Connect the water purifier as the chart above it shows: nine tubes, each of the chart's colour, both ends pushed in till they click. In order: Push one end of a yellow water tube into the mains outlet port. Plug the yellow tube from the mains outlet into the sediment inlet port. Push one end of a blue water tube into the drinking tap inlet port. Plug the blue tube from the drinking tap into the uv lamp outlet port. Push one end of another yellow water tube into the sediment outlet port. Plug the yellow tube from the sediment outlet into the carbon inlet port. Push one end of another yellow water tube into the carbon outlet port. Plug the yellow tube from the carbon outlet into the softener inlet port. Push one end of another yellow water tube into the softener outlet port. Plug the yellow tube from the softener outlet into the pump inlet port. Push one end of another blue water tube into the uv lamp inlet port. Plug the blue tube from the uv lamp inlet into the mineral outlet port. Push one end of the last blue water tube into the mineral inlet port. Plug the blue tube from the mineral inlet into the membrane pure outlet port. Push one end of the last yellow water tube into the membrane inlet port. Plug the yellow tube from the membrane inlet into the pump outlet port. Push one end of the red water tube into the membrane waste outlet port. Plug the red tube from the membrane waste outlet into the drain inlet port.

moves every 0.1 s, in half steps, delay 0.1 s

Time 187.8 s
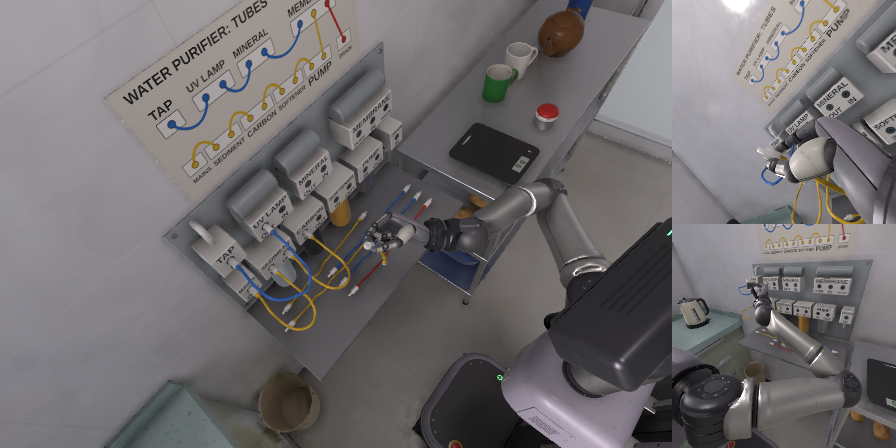C558 R491650326425480437438488578004t513528605i513550606m506538554r492536548e593695372

hold
hold
hold
hold
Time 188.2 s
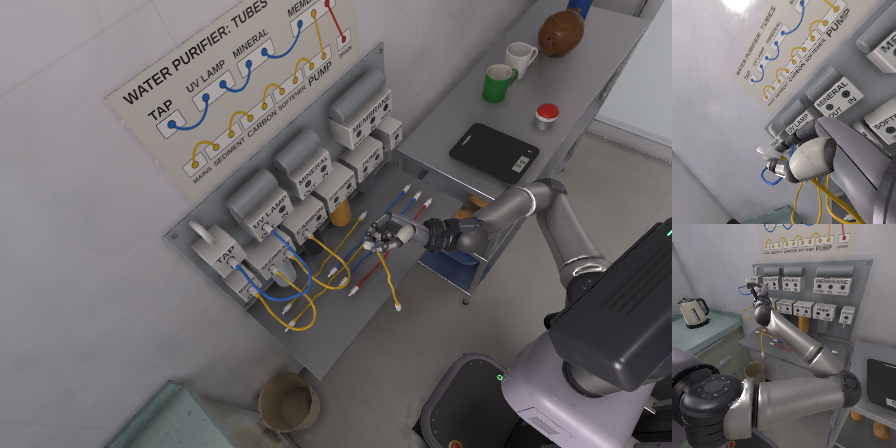C558 R491650326425480437438488578004t514528605i513550606m506538554r492536548e593695372

hold
hold
hold
hold
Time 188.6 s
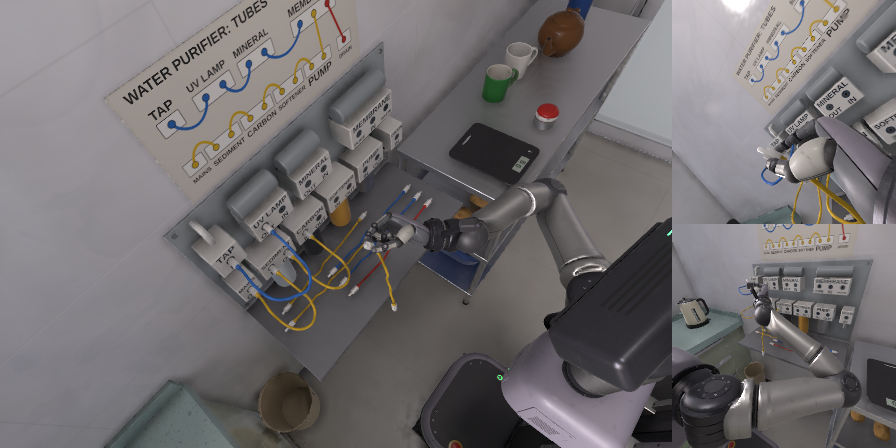C558 R491650326425480437438488578004t514528605i513550606m506538554r492536548e593695372

R501500498499502497500
R504500500486502492500t501509497i502491497
R508500501473504487500t501510497i502490497m500500499e507476503
R512500503462506482500r500500499e507468503
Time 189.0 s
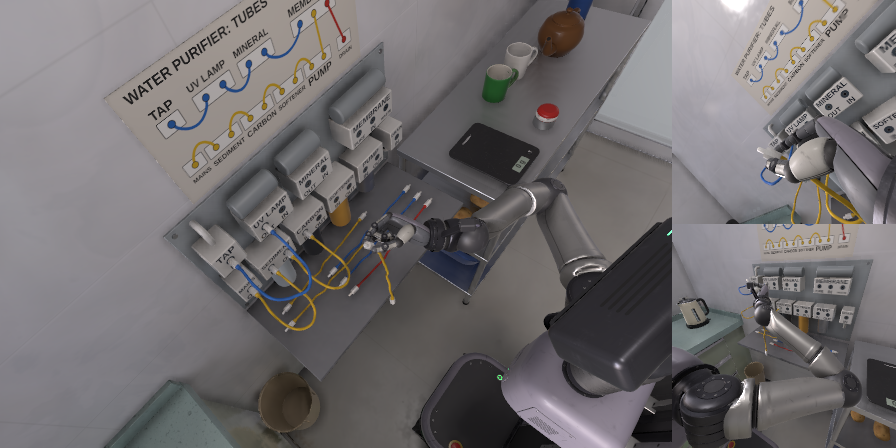C558 R491650326424479439439492579003t514528604i513550606m506538554r492536548e594694372

R514500502456508480500
R514500502455508479500m500500499r500501499e506462502
R514500502455508479500e507462503
R514502504457508478500e506466502
